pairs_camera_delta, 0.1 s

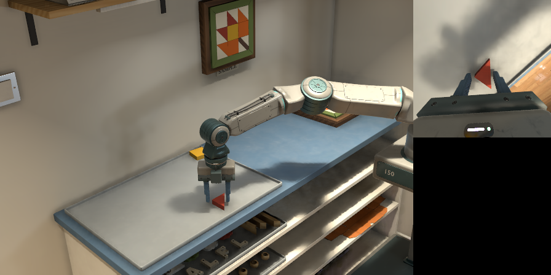R 35 186 1624, 5 90 44, 100 -2 -6, 51. Base. Camera 918, -5 -90 -44

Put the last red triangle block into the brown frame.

position x=+0 y=+0 z=+0 rotation rx=+0.1 ry=-0.1 rz=+0.2 grip=-16 | base forward=+0 left=+0 turn_left=+0.0
